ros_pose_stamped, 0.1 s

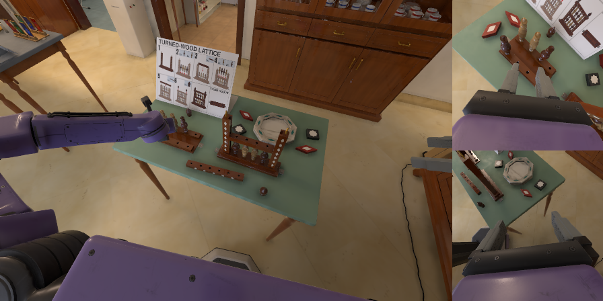R 495 -452 286, 45 54 -71, 76 -65 0, 94. L 537 335 153, 60 25 -76, 42 -91 4, 37. Base. Camera 120 14 696, 55 11 -83, 20 -98 0
right_pose: {position: {x: 0.4952, y: -0.4521, z: 0.2861}, orientation: {x: -0.839, y: -0.389, z: -0.345, w: 0.161}}
right_gripper: {position: 0.0940}
left_pose: {position: {x: 0.5368, y: 0.3349, z: 0.1528}, orientation: {x: -0.915, y: -0.210, z: -0.339, w: 0.058}}
left_gripper: {position: 0.0366}
base: {forward: 0.0000, left: 0.0000, turn_left: 0.000}

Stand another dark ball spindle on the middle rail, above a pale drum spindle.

right_pose: {position: {x: 0.4953, y: -0.4522, z: 0.2861}, orientation: {x: -0.839, y: -0.389, z: -0.345, w: 0.161}}
left_pose: {position: {x: 0.5489, y: 0.3972, z: 0.1430}, orientation: {x: -0.923, y: -0.108, z: -0.367, w: 0.034}}
base: {forward: 0.0001, left: 0.0000, turn_left: 0.000}
